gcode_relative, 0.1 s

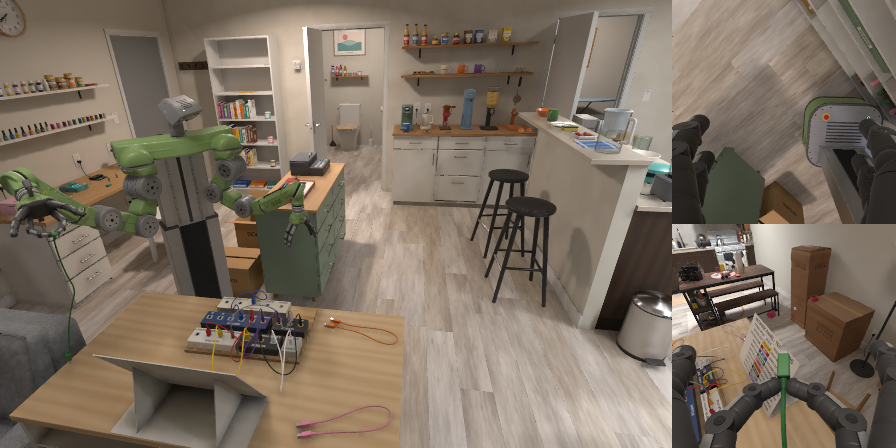R 508 -516 1338, 91 19 -37, 20 -98 0, 126, tips 18 -84 142, 18 82 143, -18 8 143, -18 -10 145. L 363 384 942, 0 0 -100, 0 -100 0, 126, tips 18 74 147, 18 -74 147, -18 -74 147, -18 74 147. Base. Camera 1777 -420 1775, -73 53 -43, 60 80 -4

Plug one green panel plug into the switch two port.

T1 G91 G1 X0.2 Y3.2 Z-11.6 A-1.4 B-0.4 C2.5 S125.7
